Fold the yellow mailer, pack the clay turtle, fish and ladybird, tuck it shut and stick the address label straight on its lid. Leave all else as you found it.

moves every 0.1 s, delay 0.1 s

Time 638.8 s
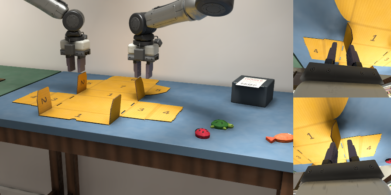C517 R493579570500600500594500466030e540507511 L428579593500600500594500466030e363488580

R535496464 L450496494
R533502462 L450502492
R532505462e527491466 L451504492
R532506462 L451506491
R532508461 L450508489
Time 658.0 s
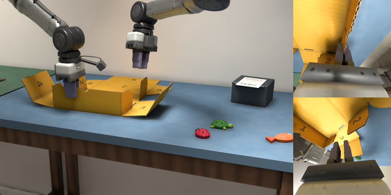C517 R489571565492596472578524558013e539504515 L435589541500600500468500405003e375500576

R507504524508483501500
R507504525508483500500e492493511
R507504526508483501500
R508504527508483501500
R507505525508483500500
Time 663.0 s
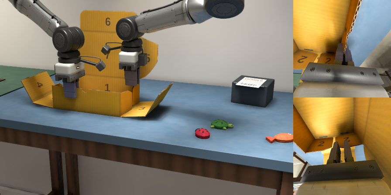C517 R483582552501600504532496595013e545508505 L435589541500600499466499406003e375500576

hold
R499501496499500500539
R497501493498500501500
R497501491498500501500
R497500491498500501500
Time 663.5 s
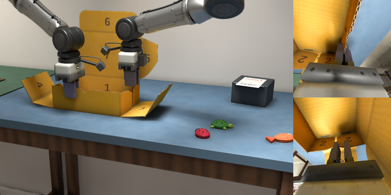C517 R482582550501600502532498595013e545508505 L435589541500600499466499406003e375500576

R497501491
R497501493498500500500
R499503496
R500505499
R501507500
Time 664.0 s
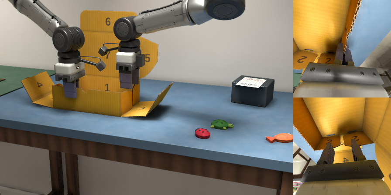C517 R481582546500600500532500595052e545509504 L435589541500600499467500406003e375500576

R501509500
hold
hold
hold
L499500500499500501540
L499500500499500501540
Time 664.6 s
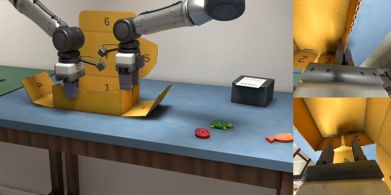C517 R481582546501600500532499595051e545509504 L435589541500600500467500406003e375500576

L499500500500499500540
L500500500500499500540
L500500500500500500540
L500499501500500500534
hold
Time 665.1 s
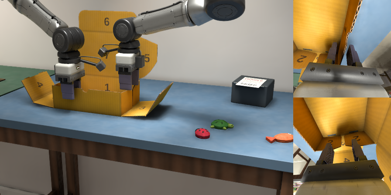C517 R481582546501600500532500595051e545509504 L435589541500600499468499405035e375500576

hold
hold
hold
L500493500
L500481500e501487506
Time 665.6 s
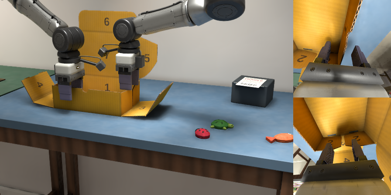C517 R481582546501600500532500595051e545509504 L435589541500600499468499405060e375500576

L500470501
L500465501
L498468501500499500500
L495478504500496499500
L491486506499492498500
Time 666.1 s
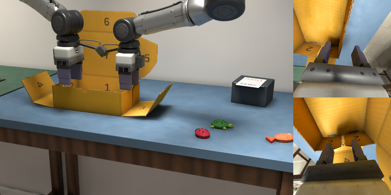C517 R481582546501600500532500595051e545509504 L435575541500600499468500405060e373491580

L487489508498489497500
L484489510498486496500
L482490513497484496500
L481492514497482496500
L480492514497481496500
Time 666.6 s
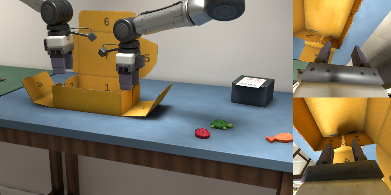C517 R481582546501600500532500595051e545509504 L428569546506600497489498401060e358488579

L479493514496481496500e461493491
L478494515496481495500e461490490
L479495515496482495500e464492488
L479495515496483496500
L481497515496483497500
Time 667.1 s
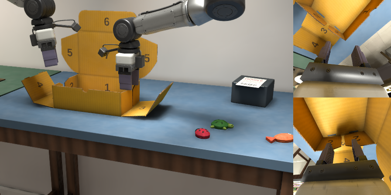C517 R481582546501600500532500595051e545509504 L417565553516599494523490403060e338484574

L482499515495484497500
L482502514494484497500
L482502515494483497500
L482503516494482498500
L482503517493482498500
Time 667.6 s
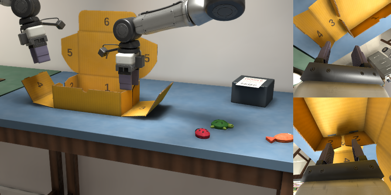C517 R481582546501600500532500595051e545509504 L408565561524597491550480416060e324482567

L482504517493482498500
L482504517493482498500
L482505516493482498500
L482506516493483497500
L483506515493484497500e489496492
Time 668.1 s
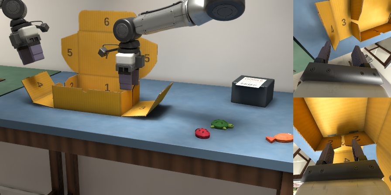C517 R481582546501600500532500595051e545509504 L398567569531594487573468440060e316480561

L483506515493485497500e492496494
L484507514494487497500
L484508512494488497500
L486511510495491496500
L487516509496494495500
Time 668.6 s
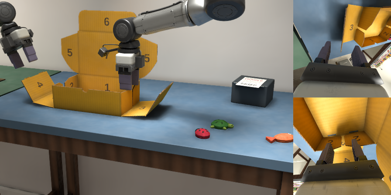C517 R481582546501600500532500595051e545509504 L389571576540590485583457465060e311479557

L489527506497497493500
L492541504497499492500
L497544501497499492500
L505534499498500493500
L508520498499500495500
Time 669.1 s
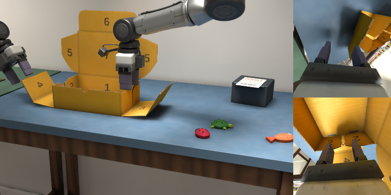C517 R481582546501600500532500595051e545509504 L385587579552584482579445473060e313490555

L508511498499500496500
L505505498
hold
hold
hold
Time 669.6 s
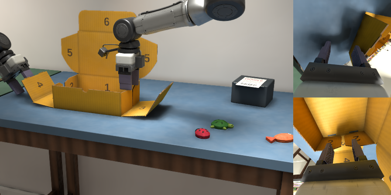C517 R481582546501600500532500595051e545509504 L388593578557580480576440474060e316496555

hold
hold
L500500501
L500499501
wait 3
R501507502500500501489 L513501497499500496500
L527502493497500492500
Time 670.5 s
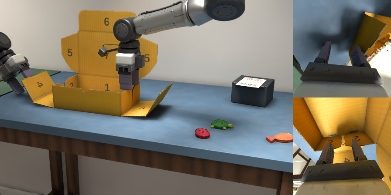C517 R481582546501600500532500595051e545509504 L388592578557580480576440474060e316496555

L535501489496500490500e513516502
L535499489497499490500
L535498489497499491500
L535497488497500492500
L532491489498500494500
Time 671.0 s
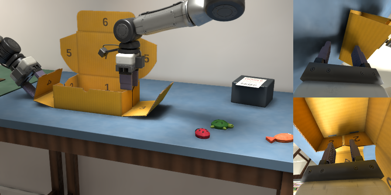C517 R481583546500600499532501595041e545509504 L402592574568570477566429478060e321504555

L529485490
L525482492500500500500
L522482494501500503500e510483519
L523484493502500505500e516479524
L523486493502500506500e522475528
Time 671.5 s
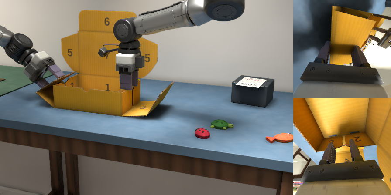C517 R481583546500600499532501595040e545509504 L418585568571566476563425479060e326502559

L523491492503500509500e533471533
L522495492504500511500e545466537
L517498494504500511500e549464534
L511500496503500510500
L507501497503500511500e525487512
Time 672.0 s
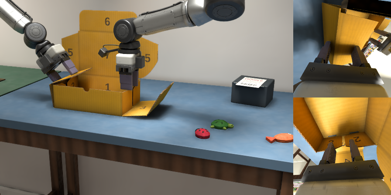C517 R481583546500600500532500595040e545509504 L429581565559578480574437475060e344487576

L505502498504500513500e511502503
L503504499506500516500
L503505499506500517500
L503505499506500517500e516509501
L502506500506500518500e519510501
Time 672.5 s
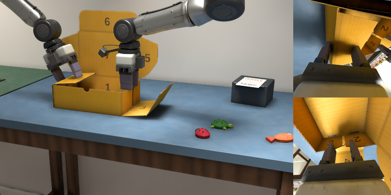C517 R481583546500600500532500595040e545509504 L431582564538592487587460470060e353485579

L501507500506500519500
L500509500506500519500
L499510500506500517500
L498512500505500512500
L497513501503500507500
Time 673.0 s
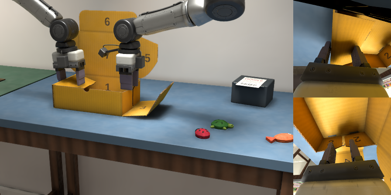C517 R481583546500600500532500595040e545509504 L431586564506600498594493468060e366489580

L494515501e500514495
L492515502e491517493
L492513501e491513494
L494509501e496507497
Le499503499
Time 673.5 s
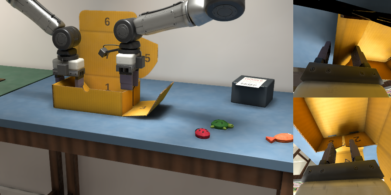C517 R481583546500600500532500595040e545509504 L429592565500600500595500468060e366495578

L498502500
hold
hold
L496502501501500505460
L493503502502500509460
L492503502503500510460
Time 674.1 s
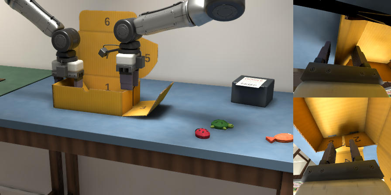C517 R481583546500600500532500595040e545509504 L428593565498600501595502468060e367495578

L492503502503500509500
L493503502503500507460
L494502502502500505461
L493501502
hold
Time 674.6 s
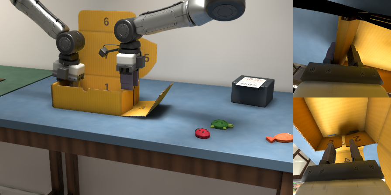C517 R481583546500600500532500595040e545509504 L426595566486599505593515468034e372496578

L494501501
L498501499501500504500
hold
hold
L497504500501500504510
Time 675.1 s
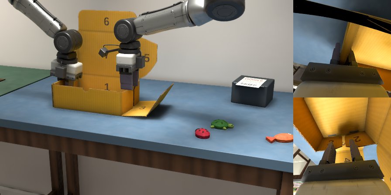C517 R481583547500600500532500595040e545509504 L424594567487599505594514468015e369495578

L496507500501500504503
L496508500
L496511500
L497512500
L497509500
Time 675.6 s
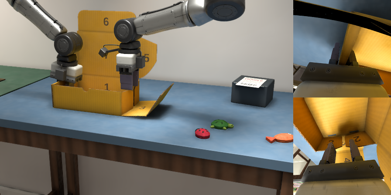C517 R481583547500600500532500595040e545509504 L424596567486599505594515468018e370496578

L497510500
L497511500
L497511500e501510496
hold
hold
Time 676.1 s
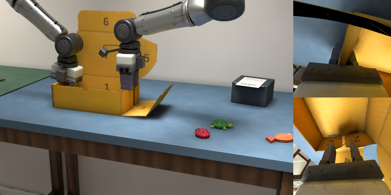C517 R481583547500600500532500595040e545509504 L424597567485599505593516468018e370497577

hold
R501492500500500500520 L499510499499499499500
R503480500 L501508499498499496500
R504474501 L502507498497500494500
R506478500500502501500e509486501 L503505498497500493500
R506483499500505502500 L503504498497500492500
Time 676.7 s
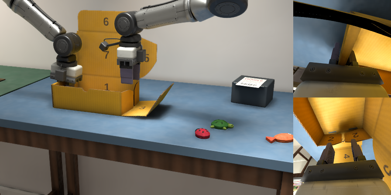C517 R482577547500600500532500595053e547507504 L425597566490599503594510468018e368498577

R508487498500508503500 L503503498497500493500
R509490497500511504500 L502502498498500495500
R510491496500513505500
R512491495500515505500
R513492495500517506500 L500503499
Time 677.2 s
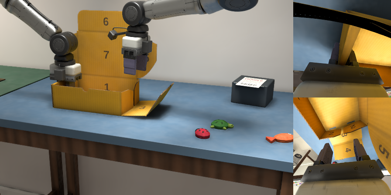C517 R486569546494600500547503588060e553503500 L426596566500600500595500468019e364498576

R513493495500518507500
R513494495500519507500
R513494495500519506500
R513495495500518506500
R513496495499517506500
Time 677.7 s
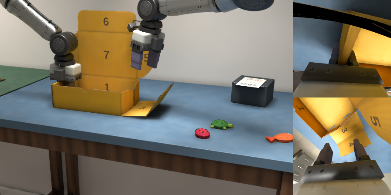C517 R493565543484599504572509569060e560502489 L426596566500600500595500468019e364498576

R514497495499516506500
R514500495498515506500
R514501495497515506500
R514503494496516506500
R515503494496517505500
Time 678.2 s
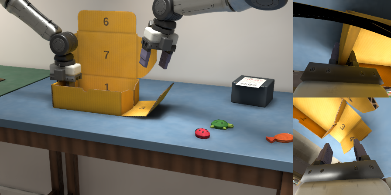C517 R500564541475596507587520544060e565501478 L426596566500600500595500468019e364498576

R515504494496517505500
R515504494496518505500
R516504494495518506500
R515505494495518506500e505494486
R516505495495517506500
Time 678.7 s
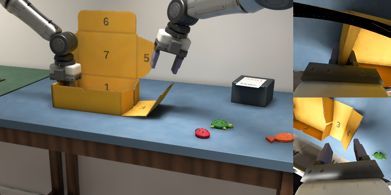C517 R508566538468594509594531513060e568499470 L426596566500600500595500468019e364498576

R515506494495516506500
R515507494496515506500
R514508495496514505500
R514508495497512505500
R513508495498510506500
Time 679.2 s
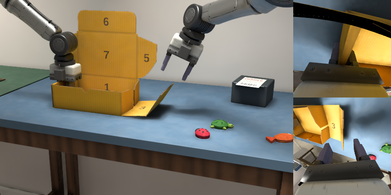C517 R516569535461591512590540483060e570497463 L426596566500600500595500468019e364498576

R513513495499507506500
R512520496500505506500
R509534496501502507500
R506545497502501508500
R499541499503500508500
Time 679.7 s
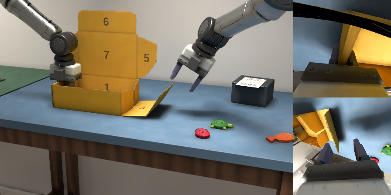C517 R522579533452587515582550472060e569500458 L426596566500600500595500468019e364498576

R493528501503500507500
R491515502502500505500
R493508502
R496504501500500501500
hold
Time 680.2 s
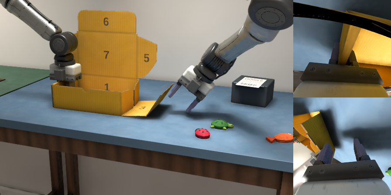C517 R520592534443580519576560474060e564509460 L426596566500600500595500468019e364498576

hold
hold
R487501504502500504500 L500503499500500500492
R473501509503500508500
R464501511503500510500e489515509
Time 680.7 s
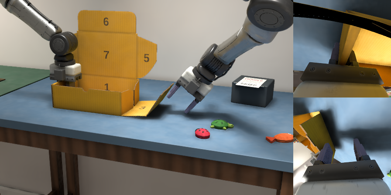C517 R519593534443580519575560474060e563511460 L426596566500600500595500468019e364498576

R465499512504500510500e489514509
R466498511503500509500
R467495510502500508500
R470489509502500505500
R473484508501500502500
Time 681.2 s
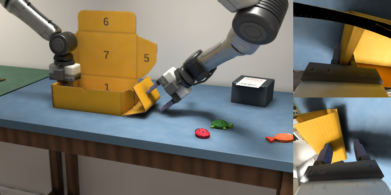C517 R500592541429566523563575478060e557518465 L425596566499600501595501468012e364498576

R477482507500500499500
R480482507499500497500
R481484507498500494500
R480487507497500493500
R478492507496500491500e498494525
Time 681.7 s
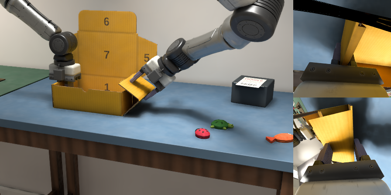C517 R488583545431568523565573478060e557516470 L425596566499600500595501468012e364498576

R479496506496500488500
R483500505495499486500
R489502503495500486500
R494503501495500485500
R497504500495500484500
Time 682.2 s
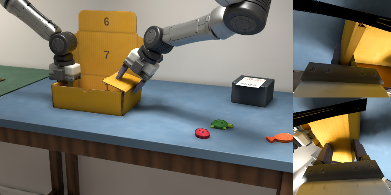C517 R479581548445581518577558474060e554515483 L425596566499600500595501468012e364498576

R498505500494500483500
R500505500494500483500
R501505500494500482500
R501506499494500482500
R500508499493500482500e482499525
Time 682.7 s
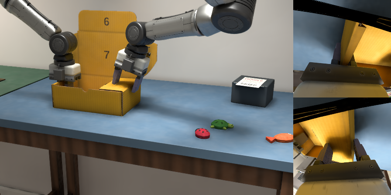C517 R477583548474596508591527469060e548516493 L425596566499600500595501468012e364498576

R501510499494500483500
R503511499496500487500
R504513498497500493500
R506514497498500497500
R508515496
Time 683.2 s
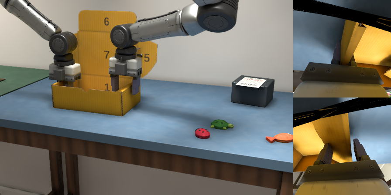C517 R478588548499600500595501468060e541516502 L425596566499600500595501468012e364498576

R507513496
R506510496
hold
R502503498
hold
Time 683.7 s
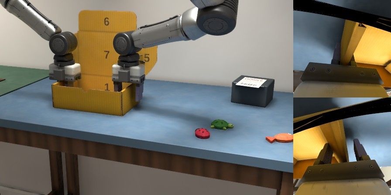C517 R480593548500600500595500468060e540518500 L425596566499600500595501468012e364498576

hold
R505502497498500496460
R508503496497500492460
R509503496497500490460
R508503497497500491500
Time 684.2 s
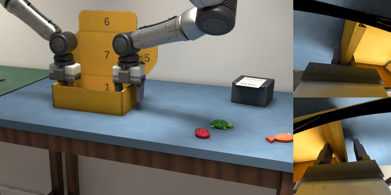C517 R481594547505600498594495468060e539518501 L425596566499600500595501468011e364498576

R507502497497500493460 L501503499500500499497
R507502497498500494466 L500503499500500500503
R509502496
hold
R507502497
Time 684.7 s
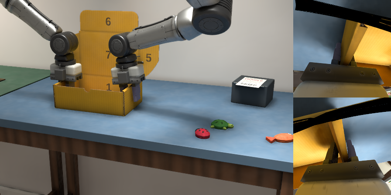C517 R483594546513599495594486468024e538518503 L426596566500600500595500468011e364498576

L498503500500500500500
hold
L498503500500500500497
hold
hold
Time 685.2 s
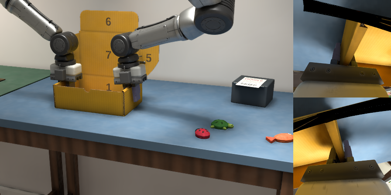C517 R484594546512599495594487468014e539518502 L426596566500600500595500468014e364498576

hold
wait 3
R504505498498500495510
R505507497498500495504
R505510497
R505512497
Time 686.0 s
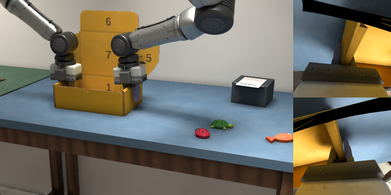C517 R484594546512599496594487468014e539518502 L426596566500600500595500468011e364498576

R505515497
R502511498
R504510497
R504512497
hold
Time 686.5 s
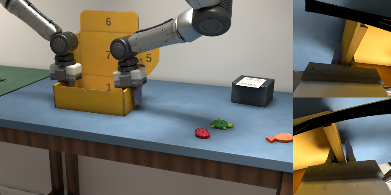C517 R484597546515599495594484468019e537519502 L426596566500600500595500468011e364498576

hold
R500500499500500500500 L500500499
hold
R500501499
hold
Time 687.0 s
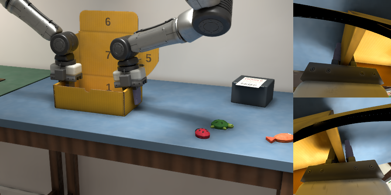C517 R484596546515599495594485468018e537519502 L426596566500600500595500468011e364498576

R500500499500500500500
hold
R500500500
hold
R500500500500500500522 L500500500500500500530
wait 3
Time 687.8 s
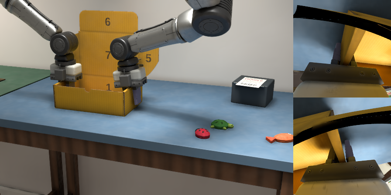C517 R484596546515599495594485468018e537519502 L426596566500600500595500468017e364498576

hold
hold
hold
R501494499499500499500 L499492500
R503484498499500498500 L498478501
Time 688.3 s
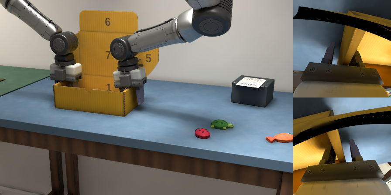C517 R484596546515599495594484468040e537519502 L426596566500600500595500468041e364498576

R503469499 L498464502
R501457500 L499456501e489472509
R504457499500501500500 L499458500499501500500
R510469495500503500500 L497467501500503500500
R521482488500507500500 L493476501500505501500
